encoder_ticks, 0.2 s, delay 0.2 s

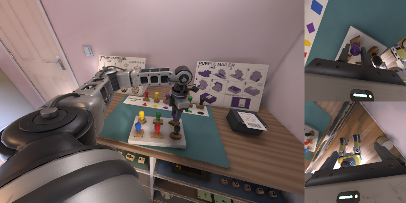R joints 155 40 -109 103 -37 104 -119, 301 -160 394, 0 0 -100, 0 -100 0, 110. L joints 78 60 -76 108 -94 95 -163, 423 276 93, 0 0 -100, -49 -87 0, 34. Torso joints 410. Base. Head 50 35. Camera 97 67 440, 53 63 -57, 76 -64 0
3810,2498,805,3221,1622,3226,699,110,2939,2735,1185,3277,974,3134,196,34,410,0,0,2048,2616,2446

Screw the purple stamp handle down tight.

3815,2489,809,3197,1629,3243,693,110,2986,2737,1149,3276,997,3134,749,34,399,0,0,2048,2615,2446
